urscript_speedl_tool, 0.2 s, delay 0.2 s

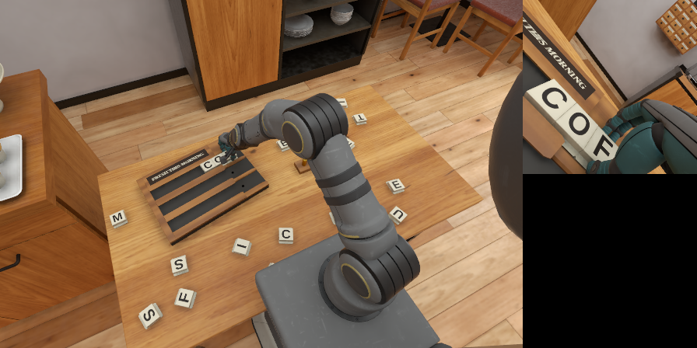R -106 760 578, 0 100 1, -57 -1 82, 31, tips 13 16 104, 20 60 105, 5 60 105. Base. Camera 794, 0 84 55, 100 0 0

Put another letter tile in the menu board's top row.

speedl(in_tool([0.003, -0.002, 0.000, 0.00, 0.00, 0.00]), a=5)
rq_move(143)
set_thumb([0.002, -0.010, 0.001])
set_index([-0.001, 0.005, 0.001])
set_middle([0.000, 0.009, 0.002])
set_base([0.000, 0.000, 0.00])
